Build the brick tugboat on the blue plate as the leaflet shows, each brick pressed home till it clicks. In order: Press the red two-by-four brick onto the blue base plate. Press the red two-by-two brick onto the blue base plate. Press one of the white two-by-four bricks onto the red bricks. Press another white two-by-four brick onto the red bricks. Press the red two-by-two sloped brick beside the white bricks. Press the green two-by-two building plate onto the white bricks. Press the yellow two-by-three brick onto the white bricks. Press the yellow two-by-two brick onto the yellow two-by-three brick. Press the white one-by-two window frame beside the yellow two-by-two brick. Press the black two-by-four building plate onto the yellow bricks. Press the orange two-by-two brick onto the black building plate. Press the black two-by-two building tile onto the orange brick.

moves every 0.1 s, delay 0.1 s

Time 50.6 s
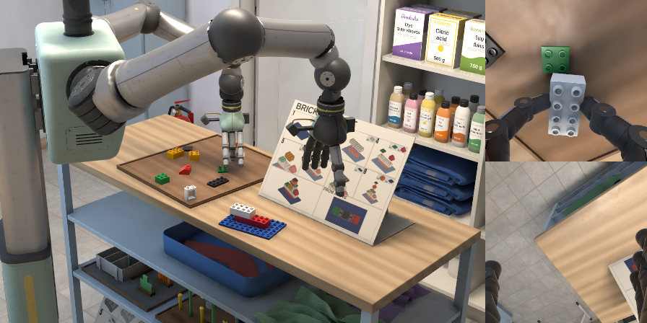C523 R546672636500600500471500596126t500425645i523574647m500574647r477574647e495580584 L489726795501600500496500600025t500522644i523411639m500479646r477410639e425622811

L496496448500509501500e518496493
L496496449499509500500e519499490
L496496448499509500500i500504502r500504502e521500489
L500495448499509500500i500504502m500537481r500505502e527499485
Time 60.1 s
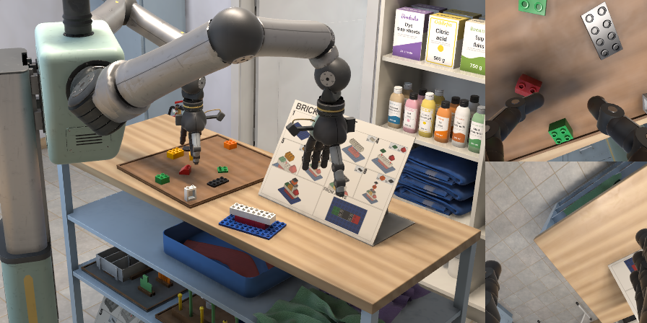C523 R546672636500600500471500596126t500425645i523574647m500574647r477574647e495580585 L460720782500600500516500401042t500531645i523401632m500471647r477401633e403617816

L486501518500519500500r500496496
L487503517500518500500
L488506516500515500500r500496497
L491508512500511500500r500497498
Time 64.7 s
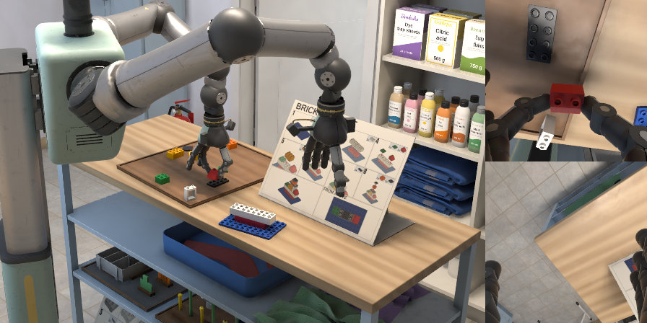C523 R547672636500600500471500596126t500425645i523574647m500574647r477574647e495580585 L480722755500600501583501444025t500522644i523421645m500480646r477419644e438621804

L513498480500482500500
L513497480500481499500e520499486
L512497480500481499500
L513497480500482500500
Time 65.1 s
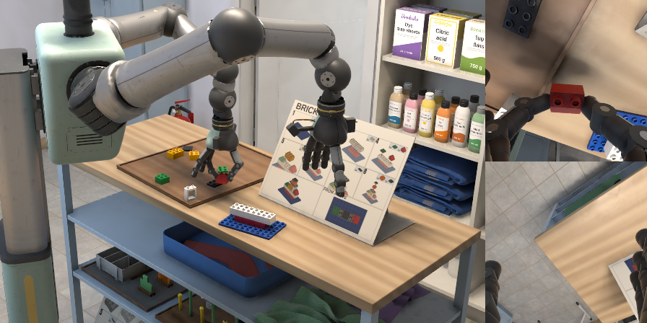C523 R547672636500600500471500596126t500425645i523574647m500574647r477574647e495580584 L487721745500600501596500473025t500522644i523421645m500480646r477419644e447621798

L513498480499482500500e521493481
L513498480500482500500e521490481
L513498480500482500500
L512498480500481500500
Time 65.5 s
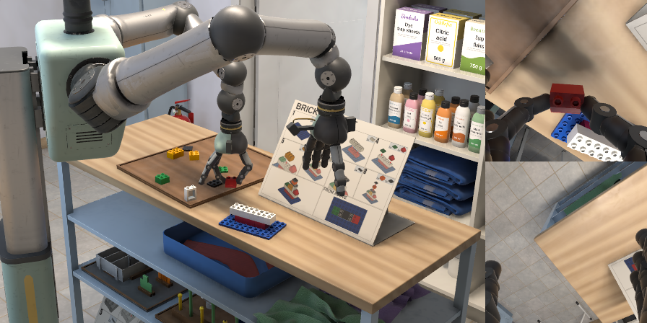C523 R547672636500600500471500596126t500425645i523574647m500574647r477574647e495580584 L492721737499600501600501497025t500522644i523421645m500480646r477419644e456619790

L513496480500481500500
L513498480500482500500
L513498480500482500500e516496480
L513497481500482500500e516492477
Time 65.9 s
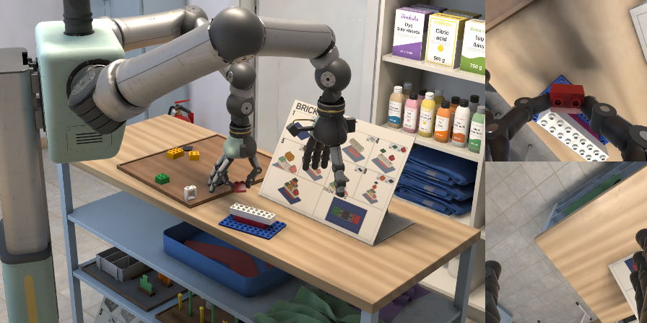C523 R547672636500600500471500596126t500425645i523574647m500574647r477574647e495580584 L498720728499600501597501525025t500522644i523421645m500480646r477419644e462619782

L513497481500482500500e514497480
L512497480500482500500e514496478
L512498480500482499500e513493478
L513498481500482499500e512497478
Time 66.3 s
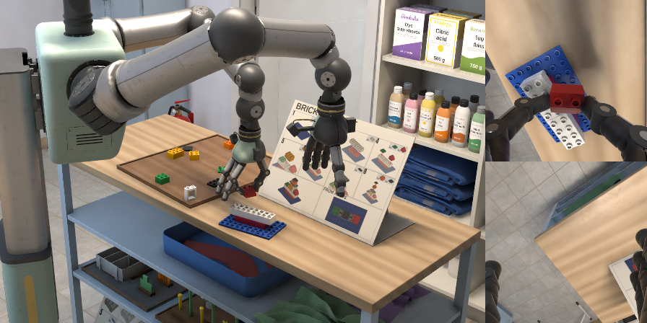C523 R547672636500600500471500596126t500425645i523574647m500574647r477574647e495580584 L505719720499600501586501551025t500522644i523421645m500480646r477419644e468616773

L513499481499482500500
L513498481499482500500
L512499481500482500500e510503479
L512500481500483500500e510496476
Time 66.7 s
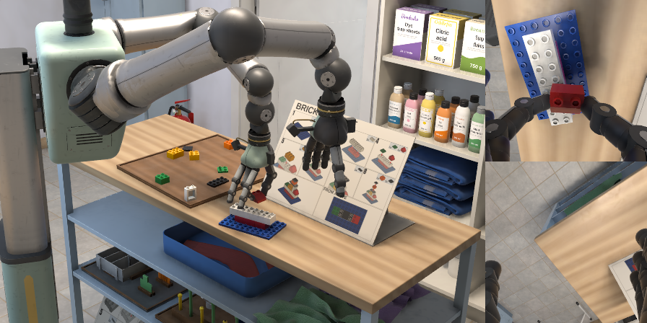C523 R547672636500600500471500596126t500425645i523574647m500574647r477574647e495580584 L512719710498600500566501575025t500522644i523421645m500480646r477419644e473618764

L511504484500485500500e509498476
L509506487500489499500e506505483
L504504493500494499500
hold
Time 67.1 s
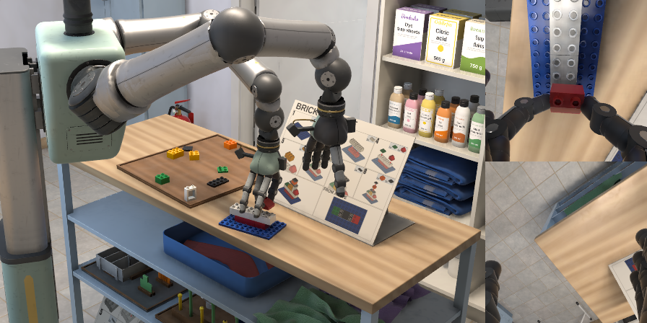C523 R547672635499600500471500596126t500425645i523574647m500574647r477574647e495581584 L516721704499600500553500585025t500522644i523421645m500480646r477419644e475619757

L499498501
hold
hold
hold
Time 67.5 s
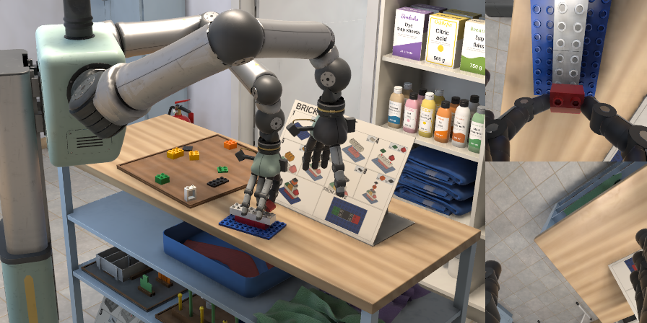C523 R547672636500600500471500596126t500425645i523574647m500574647r477574647e495580585 L516721704499600500552501585025t500522644i523421645m500480646r477419644e475618757

hold
L498499502
hold
hold
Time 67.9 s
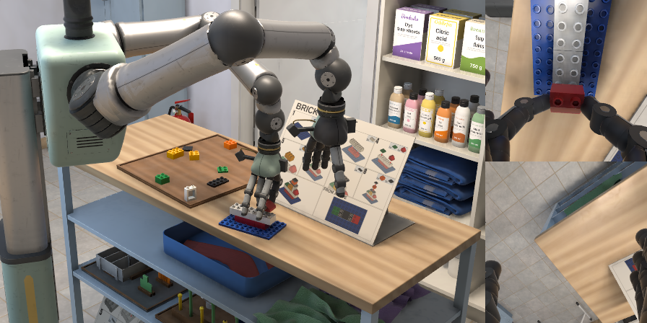C523 R547672636499600500471500596126t500425645i523574647m500574647r477574647e495581584 L516721704499600500552501585025t500522644i523421645m500480646r477419644e475618757

hold
hold
Re504497503 L499504499
L499508498499499501500
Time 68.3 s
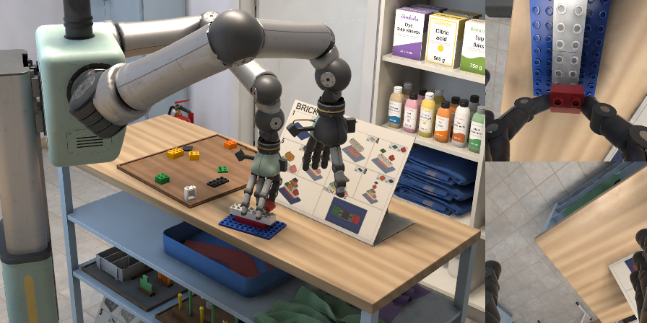C523 R547672636499600500471500596126t500425645i523574647m500574647r477574647e495580584 L516721704499600500552501585025t500522644i523421645m500480646r477419644e475618757

L499507498
L499505500
L499503501
L498503501
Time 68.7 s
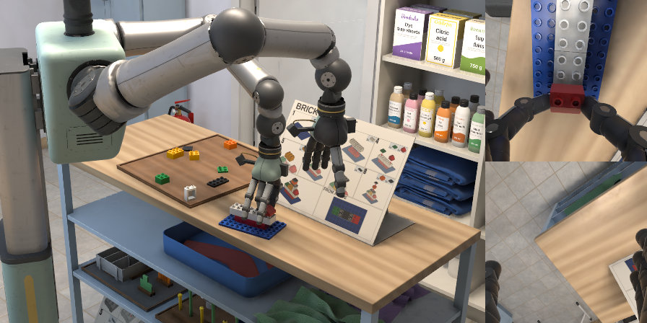C523 R547672636500600500471500596126t500425645i523574647m500574647r477574647e495580584 L516724704498600499552502586025t500522644i523421645m500480646r477419644e476620756

hold
hold
L498504501
L498507501
L498508501
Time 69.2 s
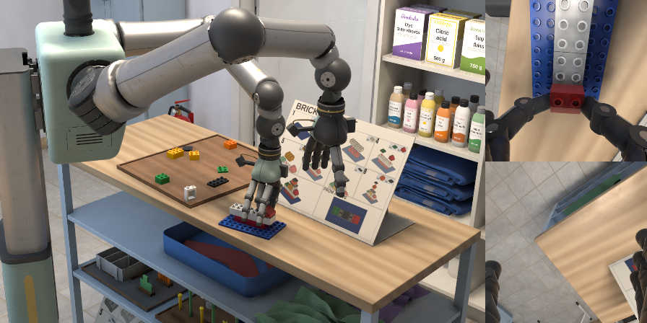C523 R547672636500600500471500596126t500425645i523574647m500574647r477574647e495580584 L516725704498600499552502586024t500522644i523421645m500480646r477419644e476621756

L497508501
L497508502
L497507502500500500500
hold
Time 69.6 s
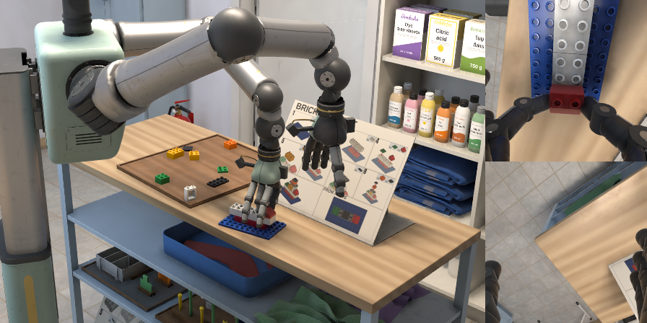C523 R546672636500600500471500596126t500425645i523574647m500574647r477574647e495580585 L516726704499600499552501586024t500522644i523421645m500480646r477419644e476621756

hold
L498505501t500487496m500522492
L498503500t500501500m500501500
L498501500m500500501
L498500500m500499500
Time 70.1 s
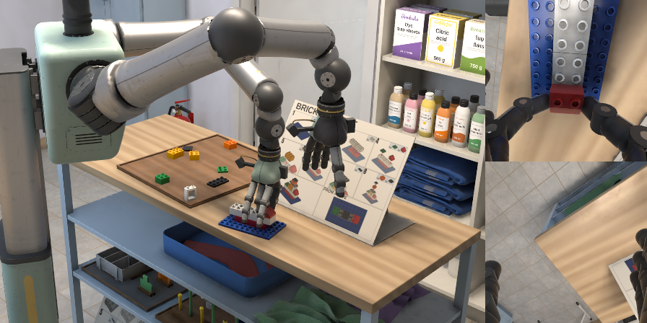C523 R547672636500600500471500596126t500425645i523574647m500574647r477574647e495580585 L516726704499600499552501586028t500524644i523421645m500478646r477419644e476621756

L498498500t500500499
L498496500t500501500m500500499
L499492501t500505500i500498499m500496499r500499499
L499488501t500509501i500488493m500492500r500489493
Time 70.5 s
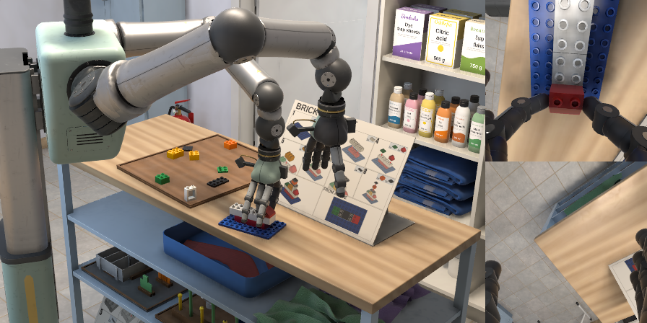C523 R547672636500600500471500596126t500425645i523574647m500574647r477574647e495580584 L516724704499600499552501586033t500526644i523421645m500475646r477419644e476620756

L499484501i500486492m500492500r500486492
L499480501t500505501i500486492m500495501r500485490
L499477501i500487491r500488491
L498478501i500490492r500492493
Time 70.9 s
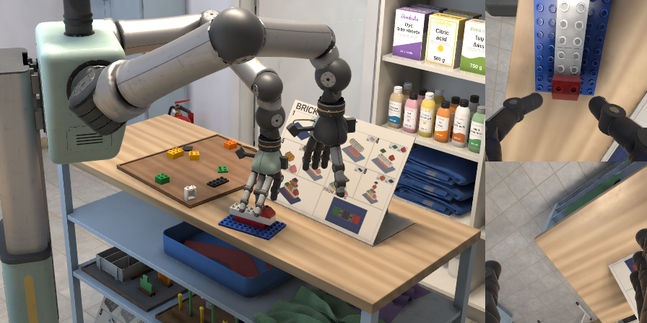C523 R547672636500600500471500596126t500425645i523574647m500574647r477574647e495580584 L516716704499600499552501586046t500532645i523404635m500469647r477403634e475616758

L498486500m500501500
Lr500497497
Li500496496
hold
hold
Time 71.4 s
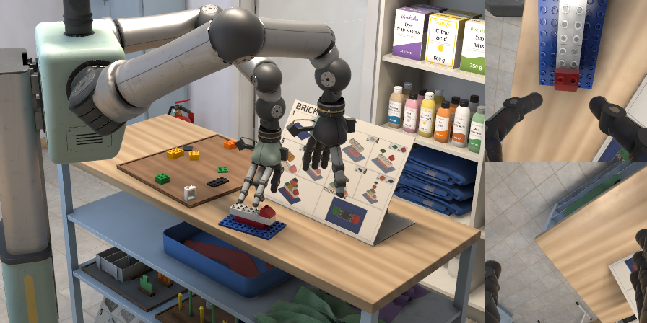C523 R547672636500600500471500596126t500425645i523574647m500574647r477574647e495580584 L516713703499600499552501586045t500532645i523401633m500469647r477398629e475614758

Lt500506502m500494501
Lt500520504m500480503
Lt500535502i500497498m500466502
Lt500534500m500464499
Lt500528497i500496496m500475497
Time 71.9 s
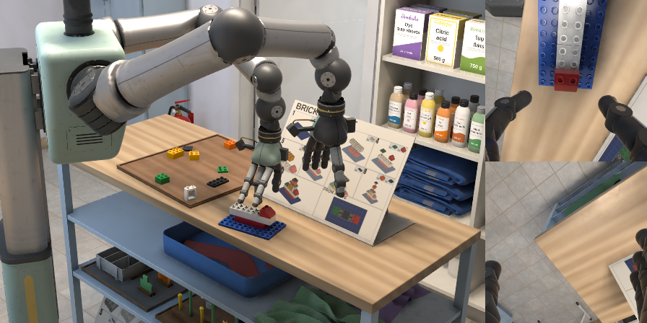C523 R547672636500600500471500596126t500425645i523574647m500574647r477574647e495580584 L516713703499600499552501586092t500554649i523401632m500445650r477398629e475614758

Lt500516496
Li500498498
Lm500498499
L498499502t500500499m500501499
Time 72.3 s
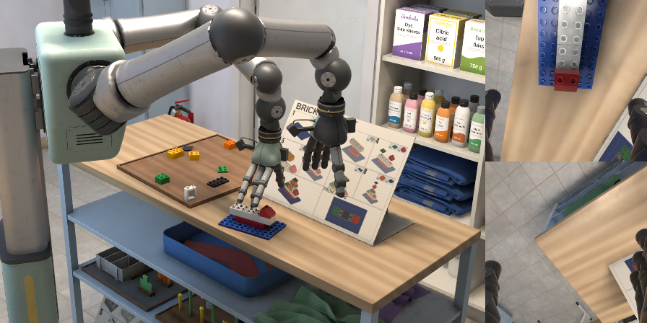C523 R547672636500600500471500596126t500425645i523574647m500574647r477574647e495580584 L516713703499600499552501586126t500574646i523398629m500427647r477398629e475614758

L494500507500502500500t500496499m500505499
L490501513500504500500t500493500m500508500
L485502520500506500500t500491500m500509500e493497517
L481502525500507500500t500490500m500510500e490494522
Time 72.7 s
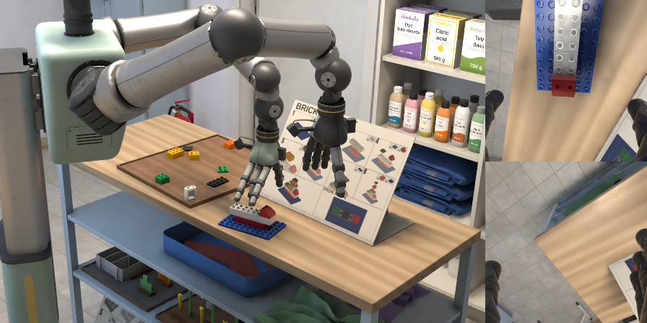C523 R547672636499600500471500596126t500425645i523574647m500574647r477574647e495580584 L513713707498600499555501583118t500569645i523397629m500433647r477398629e473613763

L478503527500508499500t500491500m500510500e487496527
L477503529500509500500t500493500m500511500
L478503528500509500500t500494500m500511500
L478504529500509500500t500494500m500511500
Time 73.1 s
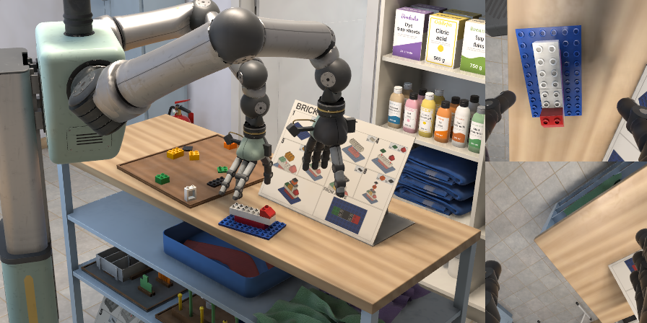C523 R547672636500600500471500596126t500425645i523574647m500574647r477574647e495580584 L504715719499600500565501576096t500559646i523397629m500446647r477398629e466612775

L478504529500509500500t500493499m500511496
L478503529500508500500t500492499m500512491
L479503529500508500500t500492499m500511487
L479503530500509500500t500492498m500510487
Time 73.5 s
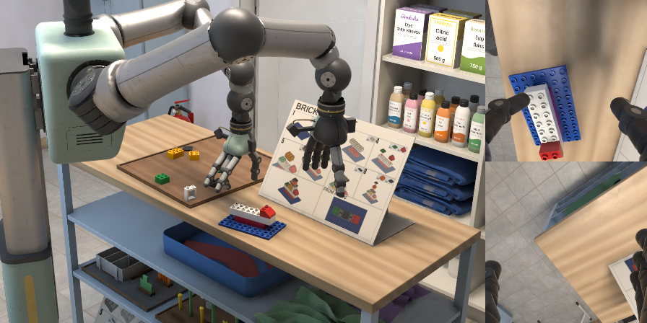C523 R547672636500600500471500596126t500425645i523574647m500574647r477574647e495580584 L495717732499600500575501566073t500552645i523397629m500461641r477398629e457612787

L481504531500509500500t500491495m500504493e479498521
L483504532501509500500t500491492m500504496
L486504533501509500500t500490489m500503499
L489503533500508500500t500490488
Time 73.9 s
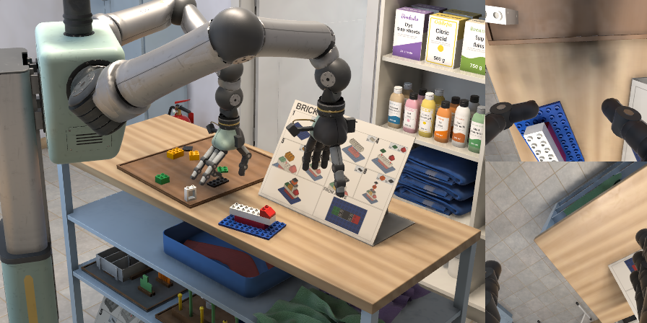C523 R547672636500600500471500596126t500425645i523574647m500574647r477574647e495580584 L487719747499600500584501554052t500539638i523397629m500469631r477398629e447611797

L490504535500508500500t500492493
L492504535500509499500t500496501i500503502m500509497r500501501
L495504535500509499500t500504504i500500501m500501500r500499500e477507515
L497503535501508500500t500501498m500499500e480509513
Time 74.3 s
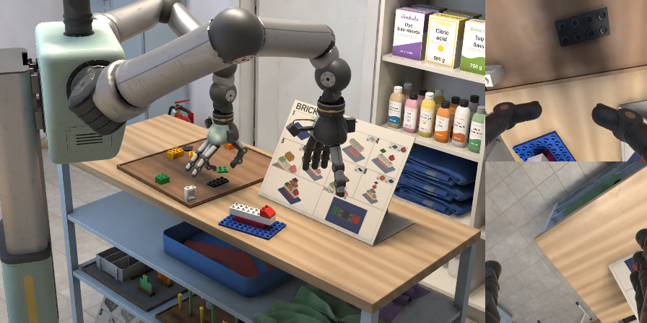C523 R546672636500600500471500596126t500425645i523574647m500574647r477574647e495580584 L484721763500600500591500542040t500533633i523399630m500475629r477398629e436613805

L497504535501508500500t500498496i500498499
L498504535500509500500t500496497i500501501m500506498r500503502
L497504534500509500500t500491498i500506505m500515494r500505504e481508510
L497503534501509499500t500499500i500501500m500498501r500500499e483509508
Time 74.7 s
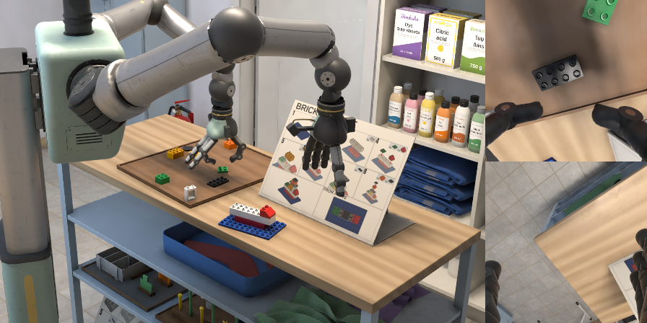C523 R547672636500600500471500596126t500425645i523574647m500574647r477574647e495580584 L483723776499600500595501531039t500531630i523398630m500475629r477399630e427616810

L497504534501508500500t500500499i500498498m500494502r500498498e487505506
L497505533500508500500m500490504
L498506529500508500500m500495501r500499500
L498507524501506499500t500501500r500499500
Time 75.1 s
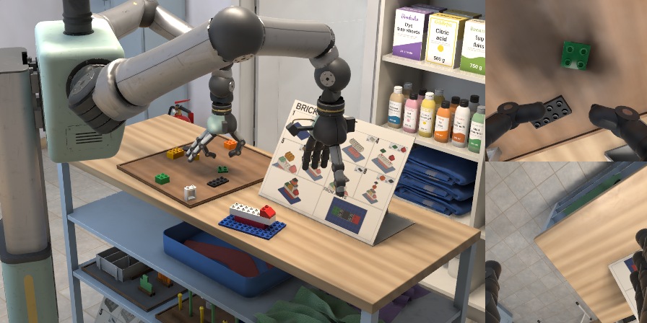C523 R546672636500600500471500596126t500425645i523574647m500574647r477574647e495579584 L482725791499600500598501519040t500530629i523398629m500472631r477398629e421618812

L499507516501504499500
L499507509500502500500
L499504503
hold
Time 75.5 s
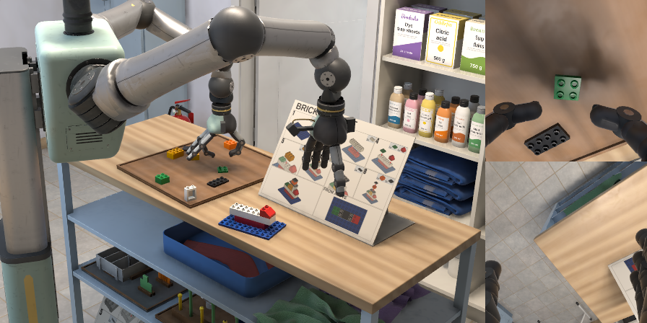C523 R546672636500600500471500596126t500425645i523574647m500574647r477574647e495579584 L482729797500600500599500514042t500531629i523398629m500471631r477397629e420619813

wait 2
L499499499
L499499498
hold
L500499498
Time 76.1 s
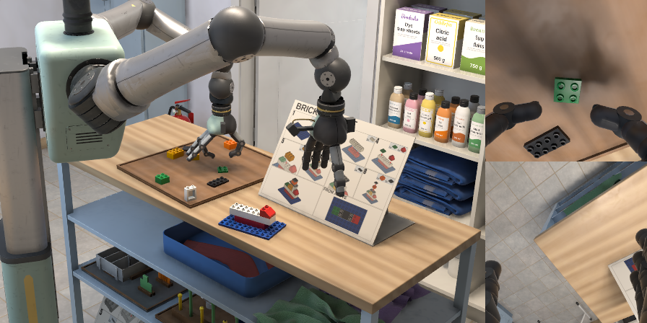C523 R546672636500600500471500596126t500425645i523574647m500574647r477574647e495579584 L482729797500600500599500514042t500531629i523398629m500471631r477397629e420619813

hold
hold
hold
L500508498
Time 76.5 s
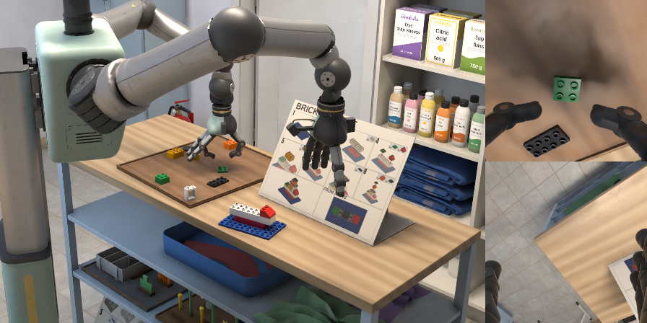C523 R546672636500600500471500596126t500425645i523574647m500574647r477574647e495579584 L482729797500600500599500514042t500531629i523398629m500471631r477397629e420619812

L500516497500501500500e506515499
L500519497
L499517499
L500513499
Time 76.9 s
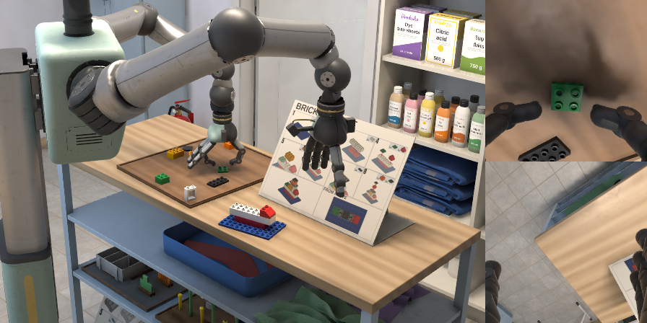C523 R547672636500600500471500596126t500425645i523574647m500574647r477574647e495580584 L482737796499600500599501513042t500531629i523398629m500471631r477397629e422624812

L499510499
L499506499
L499504499
L499502499
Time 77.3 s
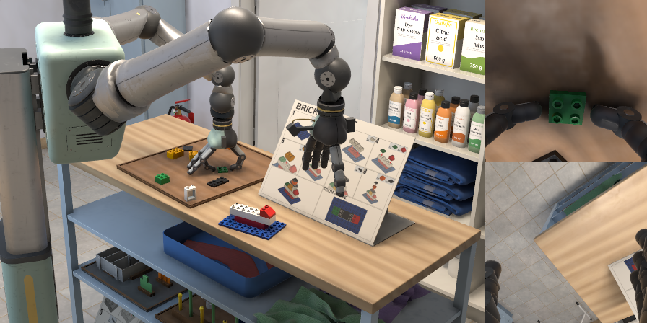C523 R546672636500600500471500596126t500425645i523574647m500574647r477574647e495580584 L482740796500600500599500513042t500531629i523398629m500471630r477397629e423626811

hold
Lt500497500m500501501
Lt500493500m500505501
Lt500490500m500508501
Lt500489500m500511501
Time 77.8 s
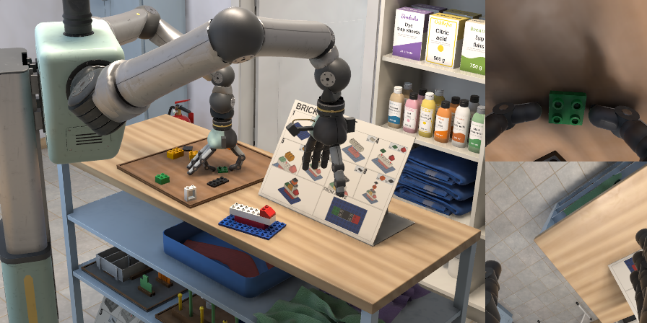C523 R546672636500600500471500596126t500425645i523574647m500574647r477574647e495580585 L482740796500600500599500513036t500526629i523398629m500472630r477397629e423626811

L500502500t500494501m500509501
Lt500500499i500502502m500505498r500501501
L500502500t500497497i500505504m500510495r500504504
Lt500494496i500506505m500515493r500508506
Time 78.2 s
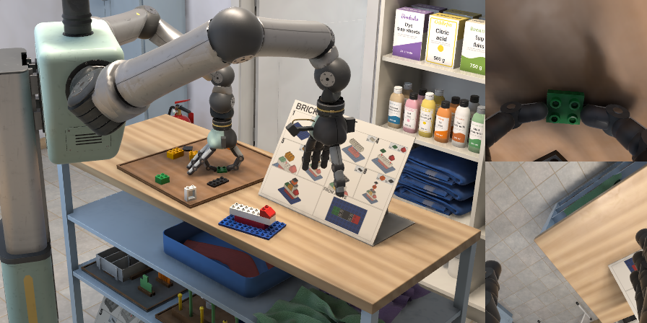C523 R546672636500600500471500596126t500425645i523574647m500574647r477574647e495580585 L482740796500600500599500513027t500522628i523399630m500477629r477398630e423626811

Li500506505m500513494r500508506
Lt500492497i500506505m500514495r500506505
Li500506505m500515495r500506505
Li500506505r500506505
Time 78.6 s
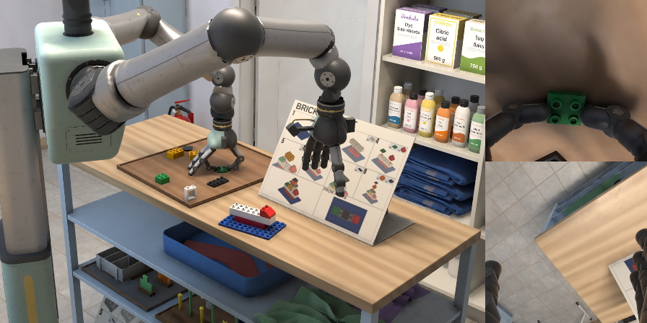C523 R546672636500600500471500596126t500425645i523574647m500574647r477574647e495580585 L482740796499600500599501513025t500522628i523401633m500479630r477401633e424626811

Lt500491496i500506505m500515494r500506505
L501501500
L501498500
L501494500i500506505r500508506
L500486497i500506505r500509506
L500479492500499499500i500507505
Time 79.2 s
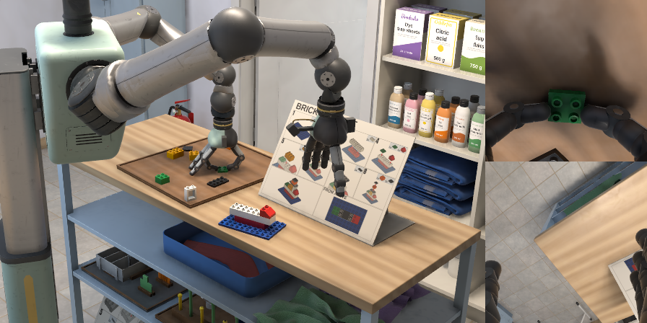C523 R547672636500600500471500596126t500425645i523574647m500574647r477574647e495580585 L483738796499600500599501513025t500522628i523405636m500479630r477406637e423625812

L502476477500494499500r500505503
L505477462500489499500t500489495m500516493r500506503
L507483452500485500500i500503502r500506504e522494491
L508489449500483501500
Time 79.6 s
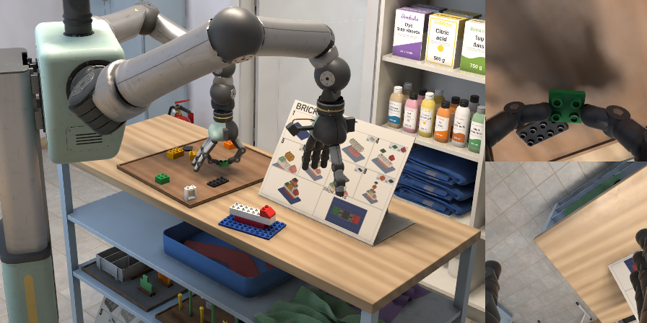C523 R546672636500600500471500596126t500425645i523574647m500574647r477574647e495580584 L485728782500600500596500527025t500521629i523411640m500479630r477415642e426622810

L508492447500483501500m500516492r500504502
L507493447500483500500r500501500
L507493447500482500500
L507493448499482500500r500501500e534501478
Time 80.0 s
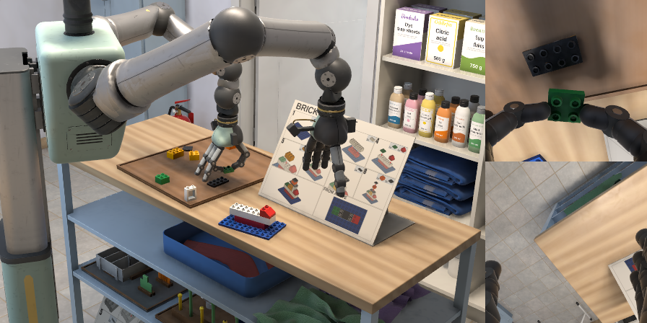C523 R547672636500600500471500596126t500425645i523574647m500574647r477574647e495580584 L489725759500600500586500551025t500521629i523413641m500479631r477418644e440623803

L507493447499482500500
L507494448499482501500r500503501
Re501501503 L507494448499482501500r500503501e535498468
L508494449500483500500e535490464
